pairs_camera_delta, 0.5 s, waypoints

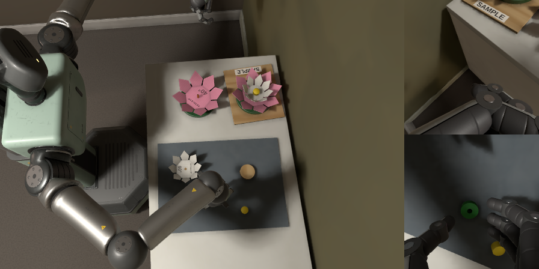R 52 236 1213, 4 26 96, 75 -65 15, 44, tips 0 -32 145, 23 29 146, 0 29 146, -23 29 146. L 48 -504 1408, 53 58 61, -67 73 -10, 0, tips 0 8 133, 23 39 43, 0 15 56, -23 40 39. Base. Camera 1291, 0 -31 -95

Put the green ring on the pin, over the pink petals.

R: position x=+2 y=+6 z=+6 rotation rx=-0.4 ry=+0.1 rz=+0.1 grip=+2 thumb thumb_x=+0 thumb_y=-1 thumb_z=+0 index index_x=+0 index_y=+2 index_z=+0 middle middle_x=+0 middle_y=+1 middle_z=+0 ring ring_x=+0 ring_y=+2 ring_z=+0 | L: position x=+0 y=-1 z=+0 rotation rx=+0.0 ry=-0.1 rz=+0.4 thumb thumb_x=+0 thumb_y=-5 thumb_z=-1 index index_x=+0 index_y=-28 index_z=-22 middle middle_x=+0 middle_y=-17 middle_z=-32 ring ring_x=+0 ring_y=-35 ring_z=-20 | base forward=+0 left=+0 turn_left=+0.0
